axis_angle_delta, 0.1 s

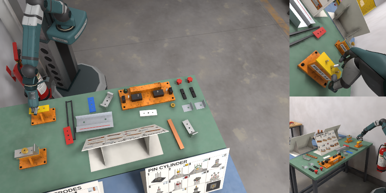R 180 -643 100, -21 -11 -97, 47 -88 0, 31, tips 16 15 108, 16 78 108, 6 44 74. Base. Camera 864 -1050 1259, -8 50 -86, 96 27 7

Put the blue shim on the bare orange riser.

position: 1.7 1.3 2.0; rotation: -0.76 -0.61 -0.21 4.8; gripper: 3.1; thumb: 0.1 0.0 0.0; index: 0.0 0.0 0.0; middle: 0.0 0.0 0.0
base: 0.0 0.0 0.0
